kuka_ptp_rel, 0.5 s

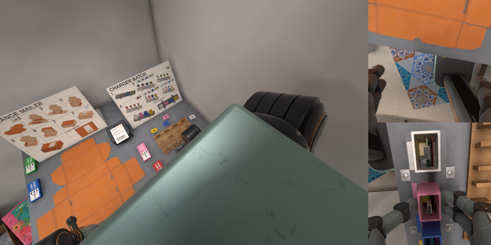R joints -30 0 120 -1 -88 8, 259 -239 62, 3 0 -100, 99 -14 3, 30, tips 0 -24 144, 12 23 146, -12 23 146. L joints -31 15 134 13 -102 101, 251 268 141, 0 0 -100, 0 -100 0, 126, tips 0 75 145, 12 -74 147, -12 -74 147. Torso joints 869. Base. Camera 103 -50 816, 36 -35 -87, -69 -72 0

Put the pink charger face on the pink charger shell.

R: PTP_REL {A1 5.05, A2 2.50, A3 4.46, A4 2.49, A5 -9.52, A6 -4.96}
R: GRIP(53.0)
R: SET_thumb({thumb_x 0.0, thumb_y -9.6, thumb_z 1.0})
R: SET_index({index_x 0.0, index_y 11.3, index_z 0.0})
R: SET_middle({middle_x 0.0, middle_y 11.2, middle_z 0.0})
L: PTP_REL {A1 0.10, A2 -0.12, A3 -0.09, A4 -0.09, A5 -0.05, A6 -0.10}
